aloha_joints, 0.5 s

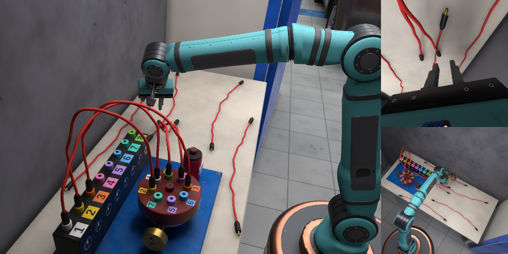R joints 6 11 95 -23 67 78, 778 -155 100, 10 -37 -92, 97 24 0, 27. Base. Camera 600 834 704, 4 -83 -56, -99 -10 7
[0.104, 0.190, 1.656, -0.399, 1.178, 1.354, 0.24, 0.000, 0.000, 0.000]

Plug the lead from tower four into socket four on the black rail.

[0.127, 0.179, 1.750, -0.510, 1.076, 1.413, 0.27, 0.000, 0.000, 0.000]
